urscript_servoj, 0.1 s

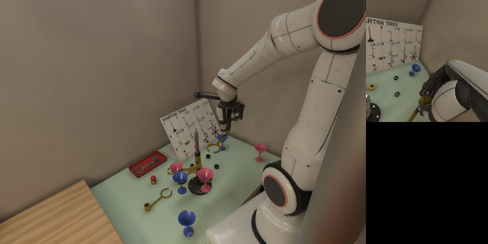R joints 13 -12 136 -48 38 55, 474 -147 317, -2 4 -100, 66 -75 -4, 16, tips 21 48 176, 34 83 178, 8 88 177, -15 61 80, -31 60 72. Torso joints 576. Base. Camera -106 367 790, 78 -41 -48, -51 -86 -9
servoj([0.2184, -0.2160, 2.3793, -0.8298, 0.6645, 0.9558])
rq_move(225)
set_thumb([0.021, 0.048, 0.176])
set_index([0.034, 0.083, 0.178])
set_middle([0.008, 0.088, 0.177])
set_ring([-0.015, 0.061, 0.080])
set_little([-0.031, 0.060, 0.072])
set_torso([0.576])
set_base([0.000, 0.000, 0.0000])

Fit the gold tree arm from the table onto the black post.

servoj([0.2369, -0.2546, 2.3691, -0.6451, 0.6142, 0.6701])
rq_move(252)
set_thumb([0.020, 0.069, 0.169])
set_index([0.032, 0.073, 0.174])
set_middle([0.009, 0.075, 0.172])
set_little([-0.030, 0.059, 0.073])
set_base([0.000, 0.000, -0.0002])
